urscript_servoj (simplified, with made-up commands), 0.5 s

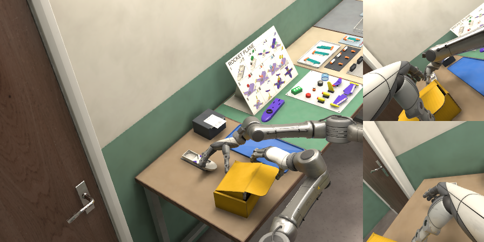R joints 63 35 -45 64 82 -40 50, 872 -98 884, 1 82 -57, 100 -5 -7, 104, tips 9 -8 134, 25 112 135, 7 112 135, -11 112 132. L joints 73 26 -69 116 14 -92 84, 636 -97 971, 45 -10 -89, -87 20 -46, 94, tips 9 5 133, 25 -105 136, 6 -105 135, -11 -106 131. Torso joints 601. Base. Camera 180 1066 2218, 45 -65 -62, -87 -47 -15
right: servoj([1.0973, 0.6115, -0.7838, 1.1224, 1.4353, -0.6913, 0.8706])
right: rq_move(0)
right: set_thumb([0.009, -0.008, 0.134])
right: set_index([0.025, 0.112, 0.135])
right: set_middle([0.007, 0.112, 0.135])
right: set_ring([-0.011, 0.112, 0.132])
left: servoj([1.2750, 0.4452, -1.2097, 2.0314, 0.2371, -1.6106, 1.4589])
left: rq_move(24)
left: set_thumb([0.009, 0.005, 0.133])
left: set_index([0.025, -0.105, 0.136])
left: set_middle([0.006, -0.105, 0.135])
left: set_ring([-0.011, -0.106, 0.131])
set_torso([0.601])
set_base([0.000, 0.000, 0.0000])

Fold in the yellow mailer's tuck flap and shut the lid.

right: servoj([1.0961, 0.6123, -0.7836, 1.1247, 1.4343, -0.6920, 0.8727])
right: set_thumb([0.009, -0.012, 0.132])
right: set_ring([-0.011, 0.112, 0.131])
left: servoj([1.2716, 0.4412, -1.2015, 1.9113, 0.2336, -1.4982, 1.4235])
left: rq_move(54)
left: set_thumb([0.010, -0.001, 0.134])
set_base([0.000, 0.000, 0.0002])
